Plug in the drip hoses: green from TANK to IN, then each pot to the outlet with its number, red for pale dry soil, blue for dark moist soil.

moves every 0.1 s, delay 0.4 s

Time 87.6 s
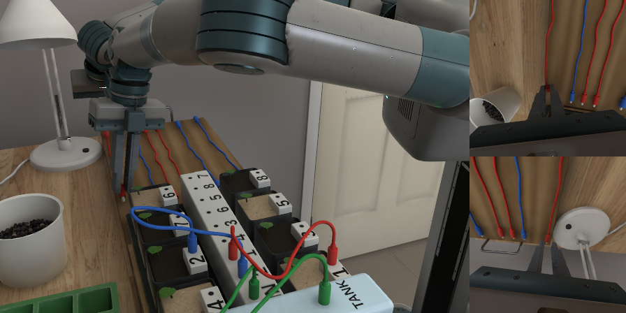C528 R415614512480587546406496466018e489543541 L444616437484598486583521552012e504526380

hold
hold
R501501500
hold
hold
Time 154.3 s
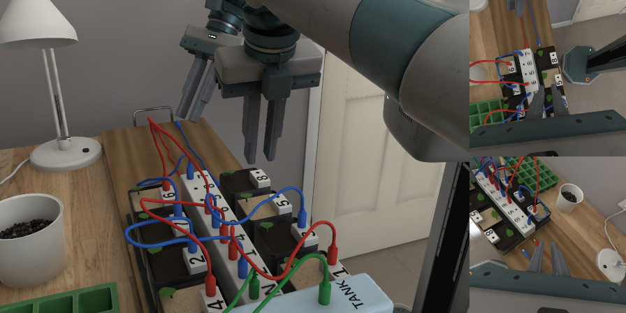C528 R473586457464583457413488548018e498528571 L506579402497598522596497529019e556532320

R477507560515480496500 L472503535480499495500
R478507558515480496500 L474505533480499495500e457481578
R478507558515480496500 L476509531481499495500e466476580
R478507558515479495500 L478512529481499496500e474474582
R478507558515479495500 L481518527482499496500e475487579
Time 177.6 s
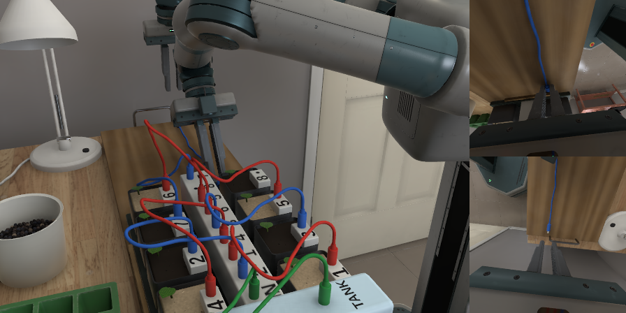C528 R457598533496599513405500468018e510534595 L490618449520583448593500536011e498526412

R504518489514500505500 L500497501521500508500
R504518489514500505500 L501497501520500507500
R505519489514500505500e483498465 L501496501518500506500
R505516489513500504500e485493465 L501497501513500504500
R504513492511500504500e488491468 L501498500508500503500
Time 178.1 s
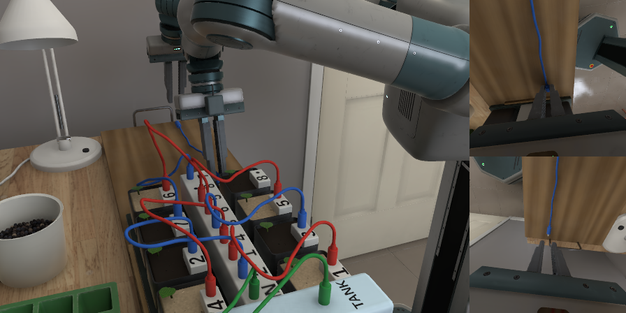C528 R458605530491595529405500468018e504534587 L489617450510596475593500536011e502521392

R502508495507500503500e492493476
R501504498
hold
R502500500
hold
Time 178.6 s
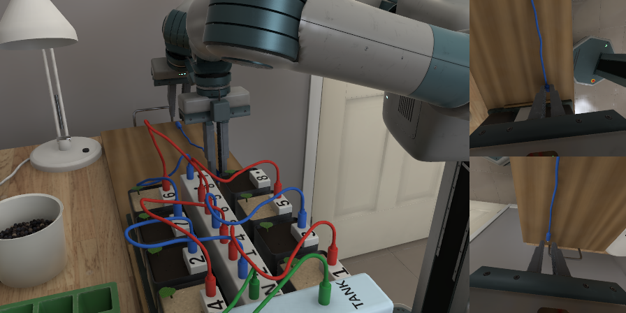C528 R460612526485588546405500468018e498533574 L489616450502600494593500536011e506523376

hold
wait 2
L501499501
R501500501501500500500
hold
hold
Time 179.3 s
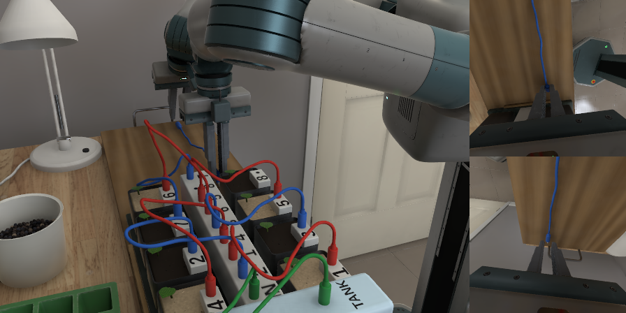C528 R460613526484587547405500468018e498531572 L489616450502600495593500536011e507523375

R501499500500500500500 L501500500
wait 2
R501504499 L501499500
R501509499500499500500
R501515499
R501516499
R501515500
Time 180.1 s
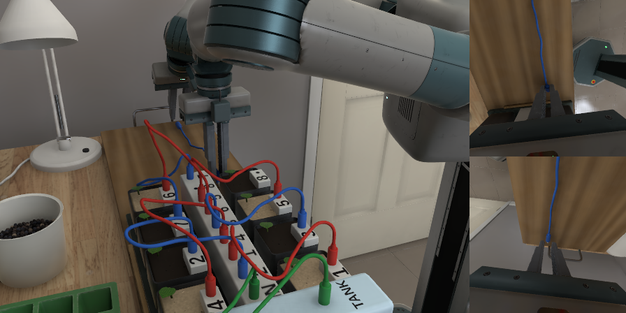C528 R460613526484586548405500468018e498532571 L489616451502600495593500536011e507523375

R501512500
R501508500
hold
hold
R501501500499500500481
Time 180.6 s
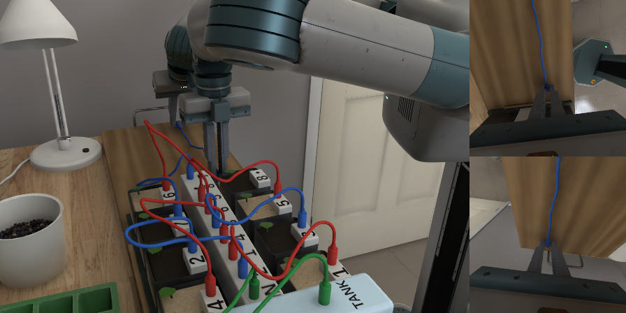C528 R460618526484587547405500467018e497535571 L489616451502600495593500536011e507523375

hold
R501501500
hold
R501499499 L501498500501500500500
R502494496498501500500 L501493500502500500500
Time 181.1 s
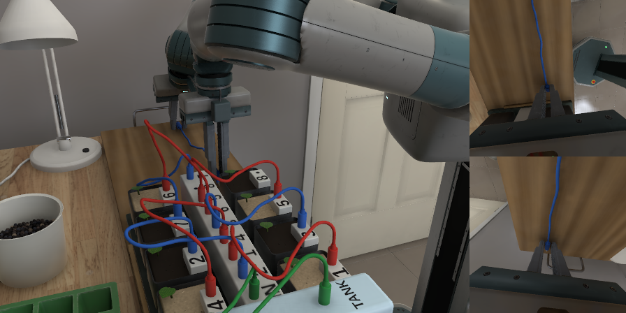C528 R460620526484586548405500467012e496536571 L489616451502600495593500536011e507523375

R503485492496502501500 L501485500504499500500
R504471485492504501500 L501474500507498499500
R506459479490505502500 L502464500509498499500e514490477
R507449473487507501500 L502454500512497499500e518489471
R508443469484508502500 L503449499514497499500e521490468
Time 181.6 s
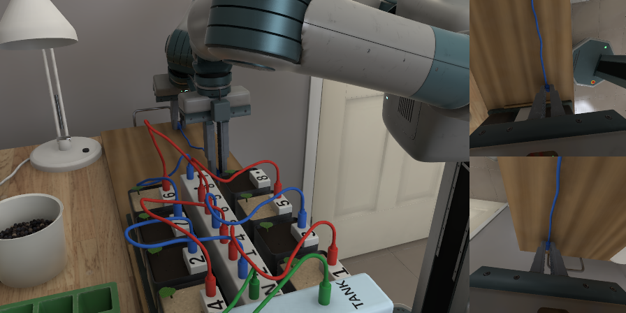C528 R460620525484587546405500468011e496536571 L489615451502600496593500536011e507523375

R509442463482509502500 L503448498516497499500e524494462
R510445457480509502500 L505451496517498499500
R511453450479509502500 L508458493518499501500
R511461445479509503500e502487494 L510465491519499502500
R512471441478509503500e500491492 L513475488519500503500
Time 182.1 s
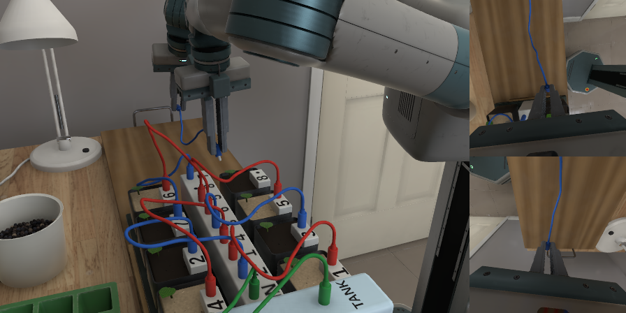C528 R462602516485593532403493477011e499528573 L489599451503599511592493539011e513519365

R513478438478509503500e497497491 L515482486518501504500
R514484436477509503500e495503491 L516488484517502505500
R513487435477509503500e493507489 L517490484516502505500
R513489435477509503500e493508489 L517493484515502506500
R513489436477508503500e492510488 L517493484513502507500
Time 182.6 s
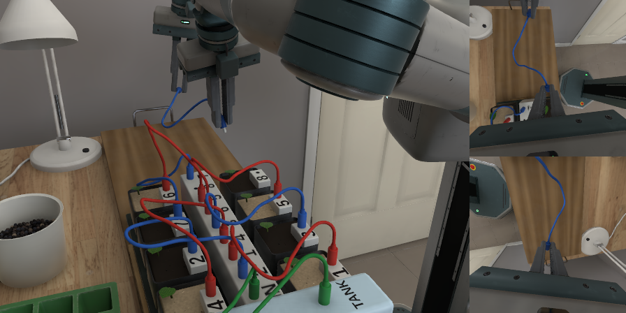C528 R466585494484599506401485493011e501521572 L493584447500593536591485538011e525521347

R513490436476508503500e492511487 L517494484511502508500
R513491436477508503500 L516494484510503508500
R513492437477509503500 L516495484508503508500
R512492437477509503500 L516496484507503508500
R513493437477509503500 L515498485506503508500
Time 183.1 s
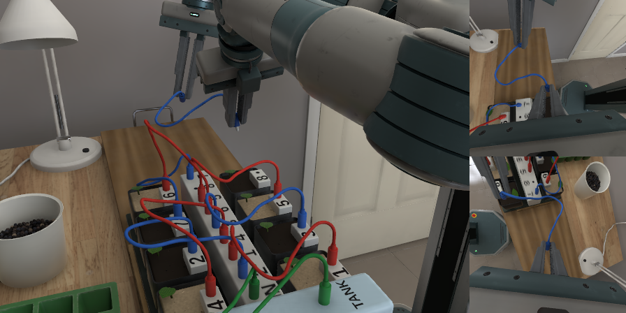C528 R472580468479595478402481511011e499522567 L499581441493583555594486532011e541531329

R513494438477509503500 L515500486506503508500
R512498441477509503500e488521475 L512506489505503507500
R511503445477509503500e488527474 L510512491504502506500
R510514454477509503500 L507520495503501504500
R508527464477509503500 L505526497502501502500
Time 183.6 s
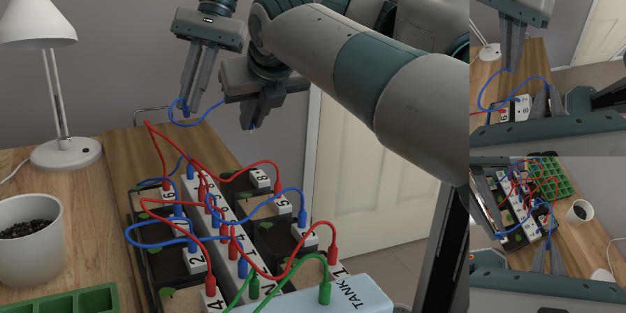C528 R477577441471583453406484529011e495526559 L505579434486575564596495527011e556539319

R506537476478509503500 L503529499
R505541486480508502500 L502529501
R504535492484506502500 L502525501
R504527495489504502500e501554500 L502518501
R503515498493503501500e502531499 L502510501
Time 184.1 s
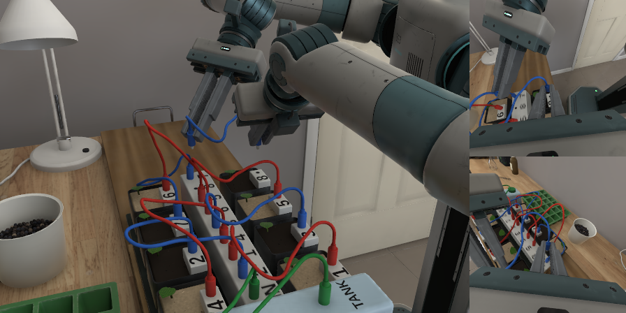C528 R480583421461564434411493545011e491538549 L508586430483571569597500525011e566546314

hold
L501501501
hold
hold
hold
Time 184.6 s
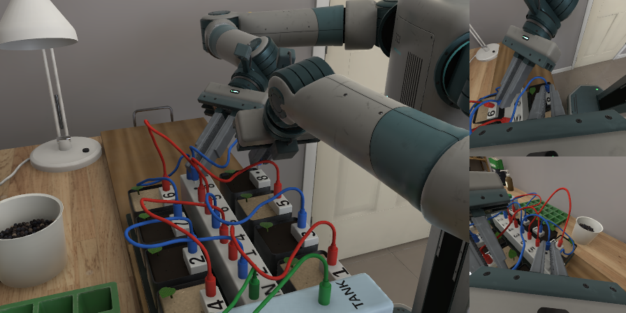C528 R482595417455550426415500552011e489564549 L509595430483570569597500525011e567550313

R501499501
hold
R501499502 L501498502
hold
hold
L501499502
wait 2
R501502501500500501500 L501502502
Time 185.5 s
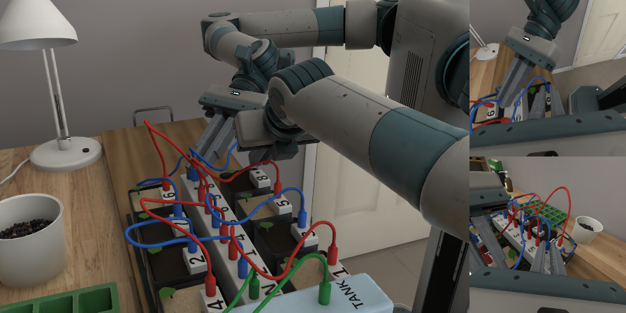C528 R482595418455550426415501553011e489565549 L509595430483571569597500525011e567550313

R501506501 L501505502
R501508501 L501507502
R501508501 L501507501
R501507501 L501507501
R501507501501500500500 L502507501
R501507501
L501505501499500500500
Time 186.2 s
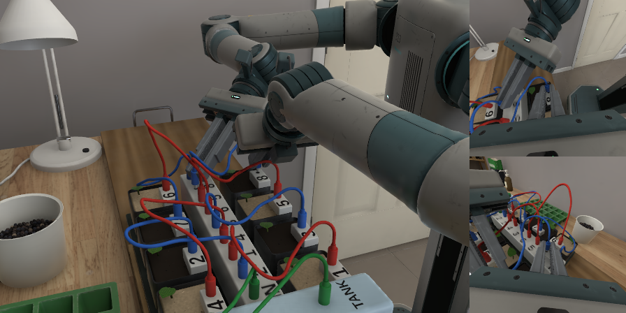C528 R482597418454550426415500553012e490567549 L508597431483570569597500525011e566550313

hold
hold
hold
R501505501 L501505501
R501507501 L501506501
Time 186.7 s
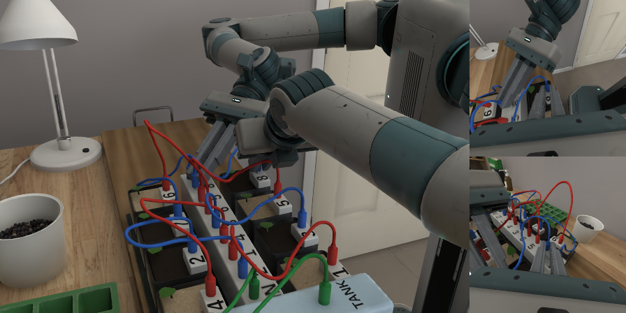C528 R482599418454549426415499553011e490569549 L509598431482570569597500525012e567551313

R501509501 L501508501
R500511501 L501510501
R500512501 L501511501
R500512501 L501510501
R501509501 L501508501
R501508501
R501506501 L501505501
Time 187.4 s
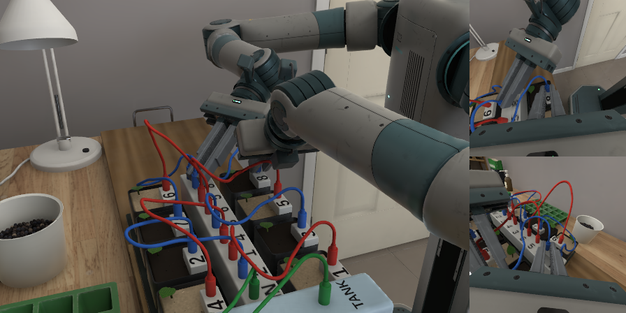C528 R482599418453548426415499553011e490570549 L509599431482570569597501525012e567551313

R501503501 L501502501
R501501501e498490498 L501500502
R501499501 L501499501e496495501
L501498501e498495500
hold
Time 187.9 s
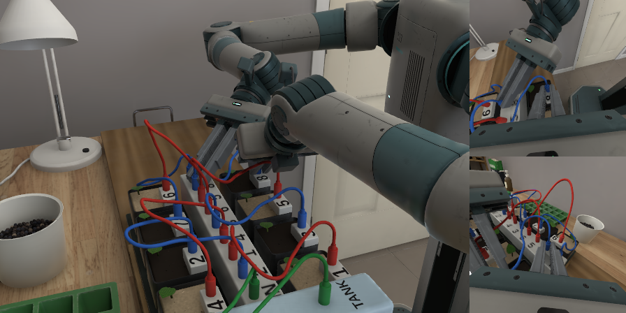C528 R482600418453548425415499553011e490572550 L509600431482569570597501525012e567552313

R501499501
hold
hold
R501499501500500500510 L501498501500500500510
R501499501500500500507 L501498501500500500507
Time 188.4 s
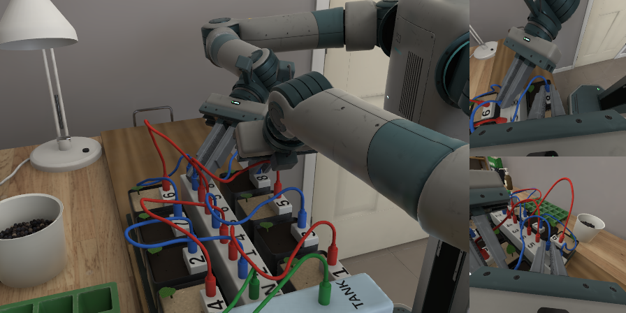C528 R482600418454550426415500552011e490569549 L509600431483570569597500525012e566551313

hold
hold
hold
hold
hold
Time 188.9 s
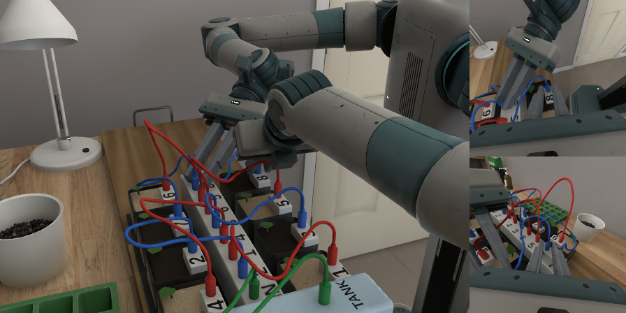C528 R482600418454550426415500552020e490569549 L509599431483571569597500525019e566550313

R504494506 L503493497
R507487511 L504485492
R512476520 L506472485
R514467525e502475520 L507461479
R512454528e502461525 L507449478
R506445527e505453526 L507441480e513496497
R501443524e506451525 L507441485500500500500e510488499
R497445520e508454522 L506445488e506484500
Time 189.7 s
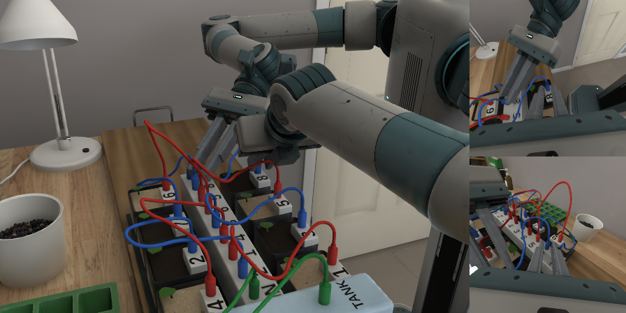C528 R483597420454550426415500553018e490567551 L509595428483571568597500525019e569550312

R497456515e507464518 L505456492
R498467511e506474513 L504467495
R499480506 L503480498
L501490499
hold
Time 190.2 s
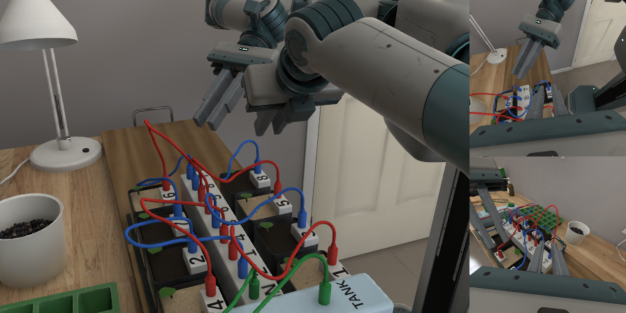C528 R485576430454550426415500553018e492549561 L512574420482571568597500525019e577546311

hold
R502499502
R502499502
hold
hold
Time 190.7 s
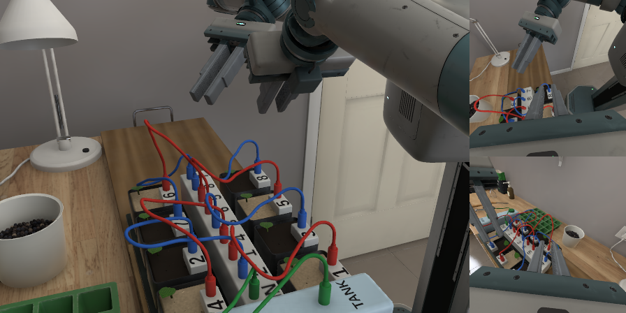C528 R484568433455550426415500553018e493542564 L512565418482571568597500525019e577543311

hold
hold
hold
hold
hold
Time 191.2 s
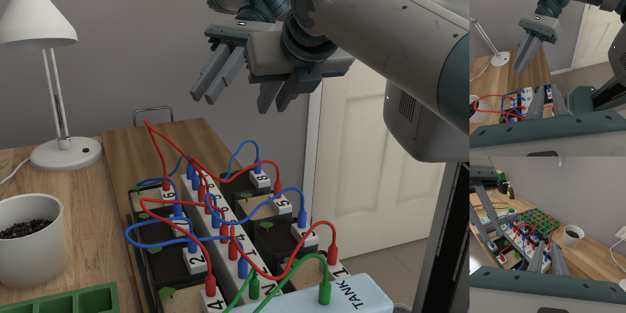C528 R484568433454550426415500553018e493542564 L512565418482571569597500525019e577543311

hold
hold
hold
hold
hold
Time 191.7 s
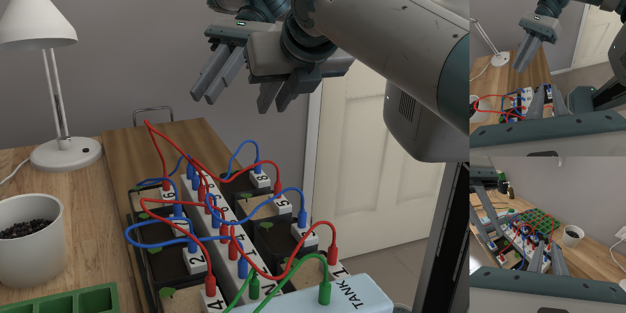C528 R484568433454550426415500553018e493542564 L512565418482571569597500525019e577543311

done
